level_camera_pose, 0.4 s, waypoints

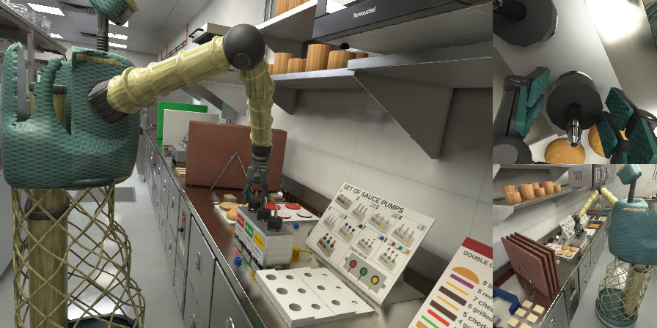R 77 393 1255, -1 100 1, -92 -1 40, 66. Base. Camera 544, 2 19 98, 99 -11 0
R519598564499600501408499540066 B500500500

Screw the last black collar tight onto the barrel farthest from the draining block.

R520599564499600501408499540066
